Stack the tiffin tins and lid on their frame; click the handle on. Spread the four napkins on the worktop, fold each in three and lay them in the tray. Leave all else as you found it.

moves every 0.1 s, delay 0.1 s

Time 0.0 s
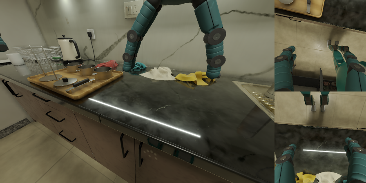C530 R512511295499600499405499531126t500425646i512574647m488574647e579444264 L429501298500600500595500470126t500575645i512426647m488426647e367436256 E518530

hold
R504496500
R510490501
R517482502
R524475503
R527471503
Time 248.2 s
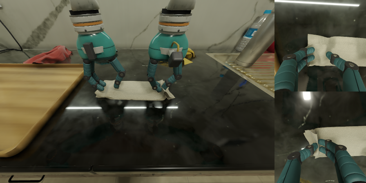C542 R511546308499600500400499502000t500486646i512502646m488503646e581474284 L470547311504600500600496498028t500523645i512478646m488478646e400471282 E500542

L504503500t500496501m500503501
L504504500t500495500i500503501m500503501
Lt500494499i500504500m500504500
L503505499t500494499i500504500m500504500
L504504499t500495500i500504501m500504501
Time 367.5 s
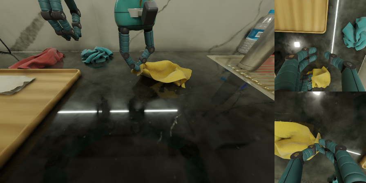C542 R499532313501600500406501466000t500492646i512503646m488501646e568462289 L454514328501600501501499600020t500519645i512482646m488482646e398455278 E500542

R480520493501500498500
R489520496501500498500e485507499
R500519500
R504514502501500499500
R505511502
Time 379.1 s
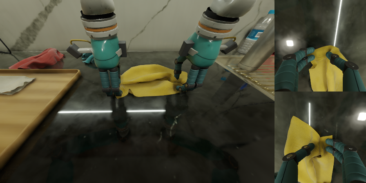C542 R536545313497597522514522404029t500476646i512522647m488522646e605465275 L483547309500599514500486599029t500524645i512477646m488478646e412472285 E500542

R502502493 L496501497i500500501
R502502493 L496502496m500496502
R502503492 L496502496
R502503492i500503501 L496502496
R503503492m500504501 L496502496
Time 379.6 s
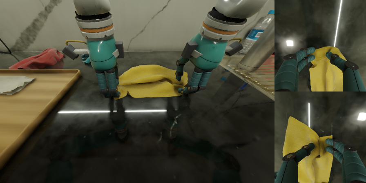C542 R537545310497597522514523404029t500476646i512522647m488522646e606465274 L482547308500599514500486599028t500524645i512478646m488478646e410472284 E500542

R503503492i500504501 L495502496i500498500m500495501
R502503492 L495502496
R502503492i500505501m500505502 L495502496m500494501
R503503492 L496502496i500498501m500494502
R503503492m500506502 L496502495
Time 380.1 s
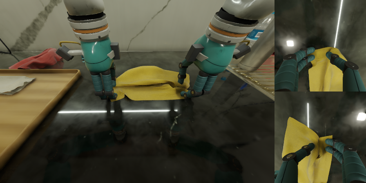C542 R537546305497597522514523404028t500476646i512521646m488521646e608465273 L480547305500599514500486599029t500524645i512478646m488478646e408472283 E500542

R503503492i500505501 L496502495
R502504493i500505501 L496503496500500500500i500498500
R502503495m500507502
R502503496 L498502498
Rm500508502 L498502499
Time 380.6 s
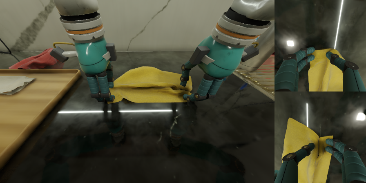C542 R538545302496597522514523404029t500476646i512523646m488521646e609465272 L478547304501599514500486599029t500524645i512477646m488477647e406472282 E500542

hold
hold
R500503501t500492500i500514501m500517501 L499499500499500501500i500501500
R500503503498500499500t500484500i500524500m500528500 L499496500498500501500
R500503503497500499500t500482500i500530499m500534498 L501494500497501500500
R501504502497500499500i500528498m500531497 L501493500497501500500m500502499
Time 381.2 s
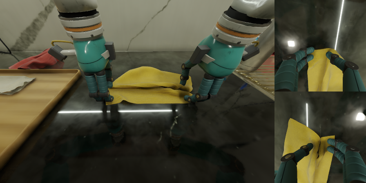C542 R538545303497598521514522403043t500469646i512530646m488529646e609465273 L478546303500599512500488599032t500524645i512477646m488474648e406472282 E500542

R501505502i500521498m500525497 L501495500497500501500m500504498
R501506502498500500500i500515499 L502496501
R501506502498501500500i500508500m500509500 L503498501498500500500
R500505502499500499500i500504501m500503501 L503500500497500500500m500501500
R500505503499500499500i500500502m500497502 L503501499496500500500
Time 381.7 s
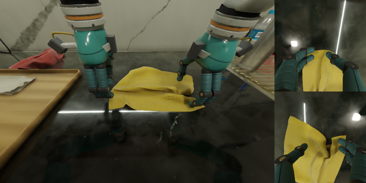C542 R538545304497599516514516402082t500457646i512554644m488558644e607464274 L479544303500600507500493600030t500524645i512477646m488476646e408470283 E500542

R500505503499500500500i500497502m500493503 L504500500497500500500
R500505503499500500500i500494502m500489503 L504501500497500500500
R500505504499500500500i500491502m500487502 L504501500497500500500
R500505505i500489502m500486502 L503501500497500500500
R501504505500500499500i500489501m500487501 L503501500497500500500
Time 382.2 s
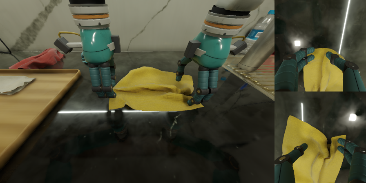C542 R538545306498599511514511402079t500457646i512553646m488553646e605464275 L481544303499600501500499600030t500524645i512477646m488477647e410471284 E500542

R501504503i500489501m500489501
R501504502i500491500m500492500
hold
Ri500496500
Ri500498500
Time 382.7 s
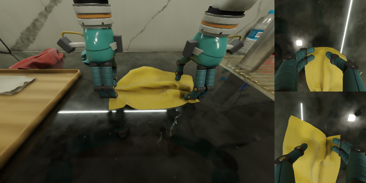C542 R538545307499600510514510402066t500457646i512540647m488539647e605465275 L481544303499600498500502600030t500524645i512477646m488477647e411471284 E500542

Ri500499500m500499500
Ri500501500m500501500
Rt500504500i500494500m500494500
R501501501500501500500t500512500i500488500m500488500
R501498501t500512500i500488500 L500500499
R500494501500500500500t500512500i500488500m500488500 L501498497
R500491500499500500500i500495500m500495500 L501497496
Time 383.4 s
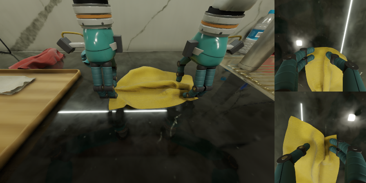C542 R538545307499600509514510401048t500466646i512530647m488530647e605464275 L481544302499600498500502600030t500524645i512477646m488477647e411471284 E500542

R500491499t500506500i500496500m500496500 L500498496
R500492498498500500500t500503499 L500499497
R501493497497500500500t500509497i500492498m500493498 L501498497
R501495495t500505498i500497499m500497499 L501498496
R501497494497500500500t500511497i500492498m500493498 L501498496
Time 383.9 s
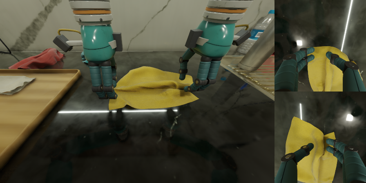C542 R538541306499600507514507401033t500474645i512524647m488524646e605462275 L482543301499600499500501600030t500524645i512477646m488477647e411471284 E500542

R501498492496500499500t500498502i500503501m500502501 L501498497
R502498492497500499500t500496502 L501498497
R502499491497500500500 L500498496
R501499493497500500500m500502501 L500498497
R501499495 L501499498
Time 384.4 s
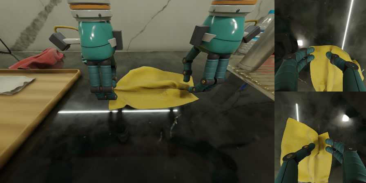C542 R539539302500600502514502401027t500478645i512521646m488521646e606461274 L482541299499600498500502600030t500524645i512477646m488477647e410470284 E500542

R500500498499500500500
hold
L500500500
hold
hold
R500501501499499500500
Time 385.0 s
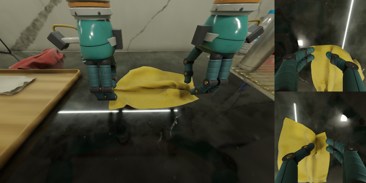C542 R539539300500600499514499401030t500476645i512523647m488523647e606461274 L482541298499600498500502600030t500524645i512477646m488477647e410470284 E500542

R500503502499497499500
R499505503500494499500
R498507504500492500500
R498509504500493500500
R499511504500494500500
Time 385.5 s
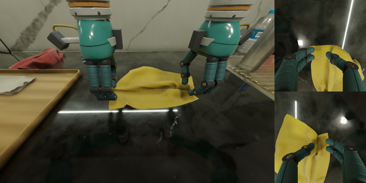C542 R538541302500600499522498402030t500476645i512523647m488523647e605462275 L482541298499600498500502600030t500524645i512477646m488477647e410470284 E500542

R500511502
R500510501
R500506500
hold
hold
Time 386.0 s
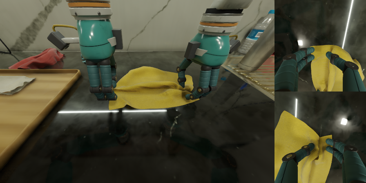C542 R538546303501600499527498404030t500476645i512523647m488523647e604465276 L482541298499600498500502600030t500524645i512477646m488477647e410470284 E500542

hold
R500501500
hold
R500502500
R500502500
R500502500
R500502500
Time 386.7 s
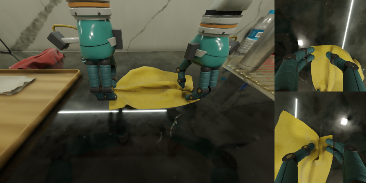C542 R538546303500600499527499404030t500476645i512523647m488523647e604466276 L482541298499600498500502600030t500524645i512477646m488477647e410470284 E500542

hold
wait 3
R500502501t500490500i500509500m500509499
R499502503t500479500i500517500m500520499
R499501503t500467499i500525500m500532498
R499501503t500466497i500527499m500524499
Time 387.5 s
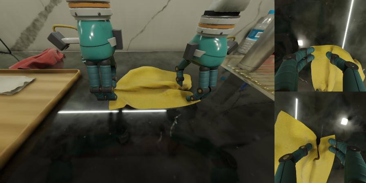C542 R538547304500600499527499404052t500465645i512533647m488534646e603466276 L482541298499600498500502600030t500524645i512477646m488477647e410470284 E500542

R499501504t500474496i500523498m500511500
R499501504t500495500i500516498
R499500503t500508502i500507499m500498501
R499500503t500512503i500496501
R499500503i500492502
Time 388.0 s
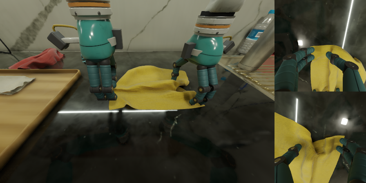C542 R537547305501600498527498404095t500443645i512559645m488551646e602466277 L482541298499600498500502600030t500524645i512477646m488477647e410470284 E500542

R499500503i500495502m500497501
R499501503t500511500i500491501m500491500
R499501504t500519499i500486500m500484499
R499501504t500522498i500483500m500482499
R500501503i500486499m500486499
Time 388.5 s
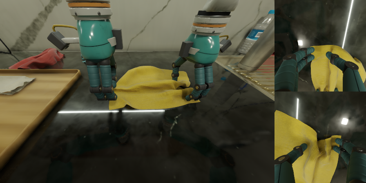C542 R537547307500600499527499404072t500456645i512548647m488543646e601466277 L482541298499600498500502600030t500524645i512477646m488477647e410470284 E500542

R500501503t500512499i500487499m500488499
R499501504i500490499m500491499
R499500504t500504500m500493500
R499500503i500495500
hold
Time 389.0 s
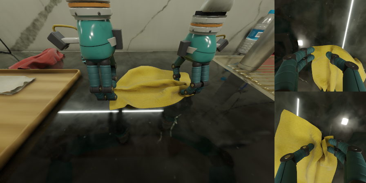C542 R536547309501600498527498404035t500475644i512529646m488524645e600467278 L482541298499600498500502600030t500524645i512477646m488477647e410470284 E500542

Rt500500501
Rt500499501
Rm500499501
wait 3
R500500500501500500500t500505499i500496500m500496499 L501496501499500499500
Rt500512496i500491498m500490497 L501491503
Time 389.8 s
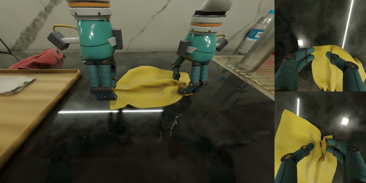C542 R536547309500600499527499404033t500475645i512527646m488523646e600467278 L483541298500600498500502600030t500524645i512477646m488477647e410470284 E500542

R500500500502500501500t500519493i500485496m500485495 L502486505498499500500
R500500499503500501500t500517494i500486496m500486496 L504484507497499500500
R501499499504500501500t500508499i500492499m500492499 L509485511497500500500
R501499499504500501500t500499502i500499501m500498501 L513488516496500500500
R500499499504501501500t500497503i500501502m500500502 L518493520496500500500
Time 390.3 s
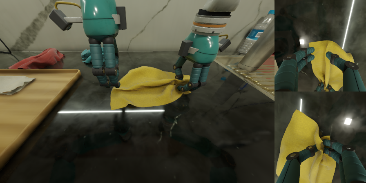C542 R536546309499600504527504404002t500492639i512513643m488509643e602466277 L485534301500600494499506600030t500524645i512477646m488477647e413467285 E500542

R500499499504501501500t500496503i500502502m500501502 L520498522496500500500
R501499499504500501500 L521499523496500500500
R501499499504500501500t500497502m500501501 L521500522496500500500
R501499499504500502500i500501501 L520503521497500500500
R500500499504501502500 L517507519497500499500
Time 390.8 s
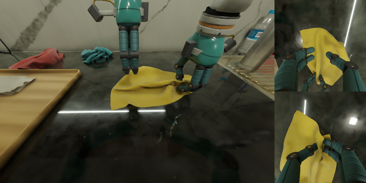C542 R537546309497599512526512404008t500487644i512515645m488510645e604466275 L497532314500599485499515599030t500524645i512477646m488477647e428467289 E500542

R500499499505501501500t500499501 L513514515
R500499499505500501500m500501501 L508521510499500500500
R500499499504500501500 L504523507
L502521504
R500500499502501501500 L501516503
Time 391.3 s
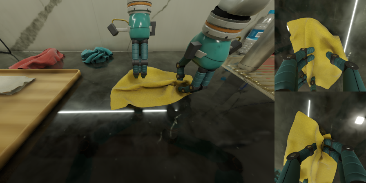C542 R537545308495598520525521405011t500486645i512516646m488511646e607466274 L502541320500598482499518598030t500524645i512477646m488477647e440473290 E500542

L501511502
R500499500501500500500 L501506501
hold
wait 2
R500501500
L500501500
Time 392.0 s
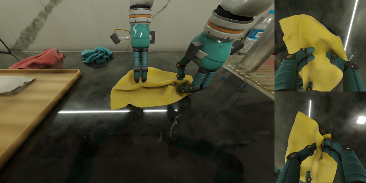C542 R537545308495597522524523406011t500486645i512516646m488512647e608466273 L502546321501598482499518598030t500524645i512477646m488477647e441475289 E500542

R500502500 L500502500
L500502499
R500502501 L500502499
Rt500495501i500502501m500506500 L500502500
R500502500t500490501i500507501m500511500 L500502500
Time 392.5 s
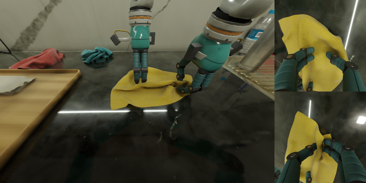C542 R537546308495597522524523406011t500486645i512516646m488512647e607466273 L502546321500598482499518598030t500524645i512477646m488477647e441476289 E500542

R500500500 L500500500
Rt500494500i500508500m500508500 Lt500501501
Ri500507501m500506501
Ri500506501m500505501
Ri500505501m500505501
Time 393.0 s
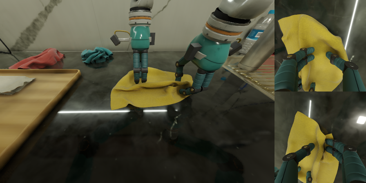C542 R537546309495597522524523406028t500476646i512521646m488521646e607466273 L502546321501598482499518598029t500523645i512477646m488477647e441476289 E500542

R500499500i500505501m500505501 L500498501
R501499499 L500498502
R501500498501500500500 L500500504501500500500t500501500
R501501497 L500502505
R502502496i500501500 L499502507
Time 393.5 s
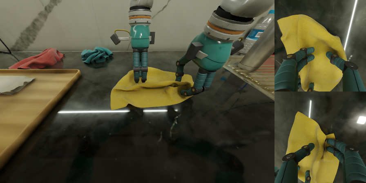C542 R537545308495597522524523406032t500476646i512525647m488525647e608466273 L502546322500599483499517599030t500524646i512477646m488477647e441476289 E500542

R503502495m500501500 L499502508
R502502495i500500501 L499502508t500501500
R502503495i500500501m500501501 L499502508
R502503495m500501501 L499502508
R502502495m500501501 L500502508
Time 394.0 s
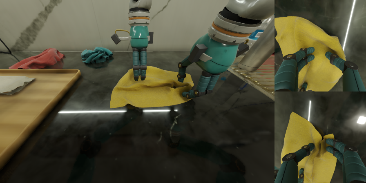C542 R538545306495597523524523406030t500476646i512522646m488523646e609466272 L501547326501599483499517599028t500522645i512477646m488477647e444476289 E500542

R502503495 L500502508t500503501
R503503495 L499503508t500504502
R503503494m500503501 L499503508t500505502
R502503495i500504501m500504501 L499502509t500506502
R502503495i500505501 L499502509t500507502
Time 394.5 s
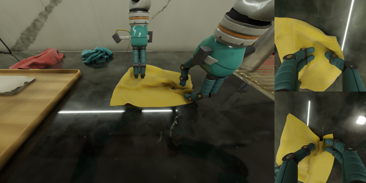C542 R539546303495597523524523406028t500476646i512521646m488521646e610466271 L501547330501599483500517599026t500520644i512477646m488477647e448476289 E500542

R503502495m500505502 L499503508t500508502
R503503495i500506501 L499503508
R502503496m500506502 L498503507t500509503
R502503497 L499503504
L499503502
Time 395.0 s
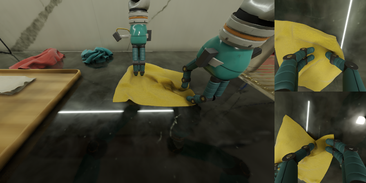C542 R539546301494597523524523406029t500476646i512523646m488521646e612466270 L501547334501599483500517599029t500523645i512477646m488477647e452476288 E500542

R501503499i500505502m500507502 Lt500508502
Lt500508502
Rm500508502
Lt500508502
R501503500 L499503501
R501502500499501500500 L499498501t500509502
R501500500498501499500 L499492500501500500500
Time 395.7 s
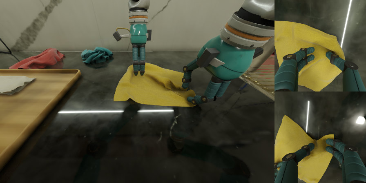C542 R540545300495597523524523406030t500476646i512523647m488522647e612466270 L501547335501599484500516599030t500524645i512477646m488477647e453476288 E500542

R500498501497501499500m500507501 L499484500502500500500t500505501
R500496501497501499500 L499478499503500500500t500497499
R500494500496501499500i500499500m500502500 L497477494504500501500t500494498
R500494500495502499500i500497499m500496499 L493481487504500501500t500493498
R499494500495502499500i500496499m500495499 L487489479503500500500t500496499
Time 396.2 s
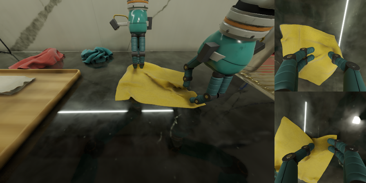C542 R540544300496598518522518404035t500476646i512527648m488529648e611464271 L500539334500599487499513599036t500530647i512477646m488477647e446470290 E500542

R499495499495501499500m500495499 L483497473503500500500
R500497499494500499500 L481500470503500500500t500499500
R500498499494500499500 L482501469502500500500
R500499498495500499500 L483503470502500500500
R499499498495500499500 L485506473502501500500
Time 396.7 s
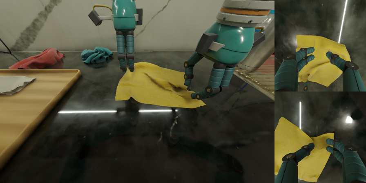C542 R540541300498600507521507402031t500476646i512523647m488524647e609463272 L492535320500600495499505600030t500524645i512477646m488477647e426467289 E500542

R499499499495500499500 L491510477
R500499499496500499500 L496513483500500500500
R500500499497500499500 L499512488
R500500500 L500510492
hold
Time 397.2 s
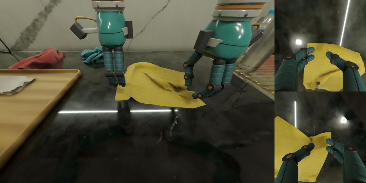C542 R539540299500600499521499402031t500476646i512523647m488523647e607463274 L487539309500600498500502600030t500524645i512477646m488477647e417469286 E500542

hold
R501502499 L501502500
R503512497500498500500 L503513498
R505521496500497500500 L505522497501500500500
R503516497500498500500 L503516498
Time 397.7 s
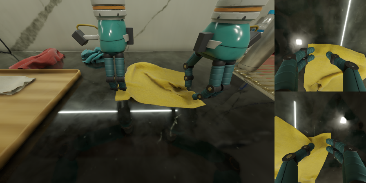C542 R540542298500600499522499402031t500476646i512523647m488523647e607464274 L488543307500600498500502600030t500524645i512477646m488477647e417471286 E500542

L501505500
hold
hold
hold
hold
hold
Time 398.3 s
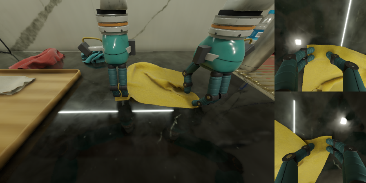C542 R541546297500600499524499403031t500476646i512523647m488523647e607466273 L488547307500600499500501600030t500524645i512477646m488477647e418473286 E500542

L501501499
hold
L500501500
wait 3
R500501500
R500502500 L500502500
R500503500 L500503500
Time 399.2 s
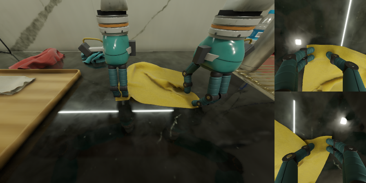C542 R541546297500600499524499403030t500476646i512523647m488523647e607466273 L489547307500600499500501600030t500524645i512477646m488477647e418473286 E500542

R500503500 L500504500
R501504500
hold
R500503500
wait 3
Rt500505500i500495500m500495500 Lt500496500i500504500m500505500
R500502501 L500503501
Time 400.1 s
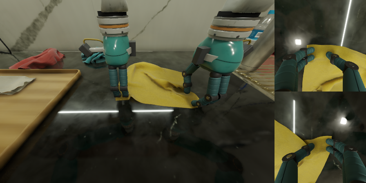C542 R541547298501600499524499403030t500476645i512523647m488523646e607466274 L489548307500600499500501600030t500524645i512477646m488477646e418474287 E500542

R500502502t500505500i500495500 L500503502
R500502503t500505500i500495500m500496500 L499502503t500496500i500504500m500504500
R500502503t500505500i500495500m500496500 L499502503m500504501
R500503502t500505500m500496500 L500503503t500497501i500504501m500504501
R500503502t500505500i500495500m500496500 L500503503t500497501i500503501m500504501
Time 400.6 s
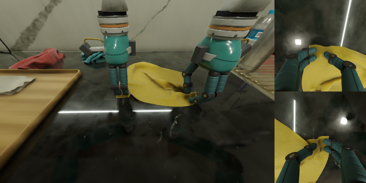C542 R540547299500600499524499403016t500483645i512515646m488516646e607466274 L489548308500600499500501600017t500518645i512483646m488484646e419473287 E500542

R500503502t500505500i500496500m500496500 Lt500496500i500504500m500505500
R500503502t500505500i500496500m500496500 L499503503t500496500i500505500m500505500
R500503502t500505500i500496500m500496500 L500503503t500495500i500505500m500505500
R500503501t500505500i500496500m500496500 L500503503m500505500
R500503501t500505500i500496500m500496500 Lt500496500i500504500m500505500
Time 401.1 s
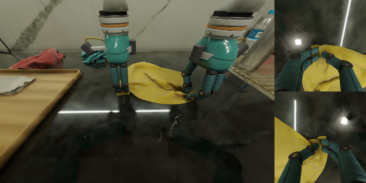C542 R540547300500600499524499403004t500489646i512510646m488511646e606466274 L489548309500600499500501600004t500511645i512489646m488491646e419474287 E500542

R500503501t500505500i500495500m500496500 L499503503t500496500i500504500m500505500
R500503501t500506500i500495500m500496500 L499503503i500504500m500505500
R500504501t500506500i500495500m500496501 Lt500496500i500504500m500505500
Rt500507499i500498499m500495500 L500503502t500495500i500505500m500501500
R501504500t500502499i500498499m500494500 Lt500499500i500505500
